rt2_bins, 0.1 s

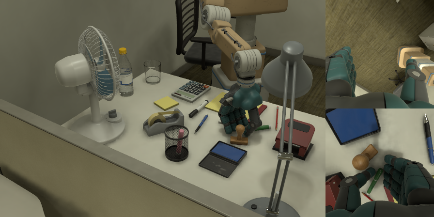R 666 -253 27, 2 1 -100, -90 -43 -2, 25, tips 0 -27 180, 43 24 184, 14 24 184, -14 24 184, -43 24 184. L 466 701 420, 3 0 -100, 0 -100 0, 156, tips 0 97 180, 43 -93 183, 14 -93 183, -14 -93 183, -43 -93 183. Camera 1710 -717 815, -84 14 -53, 18 98 -3

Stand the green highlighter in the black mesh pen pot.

0 128 128 128 128 128 128 215 128 128 128 128 128 128 128 128 128 128 128 128 128 128 128 128 128 128 128 128 128 0 128 128 128 128 128 128 128 128 128 128 128 128 128 128 128
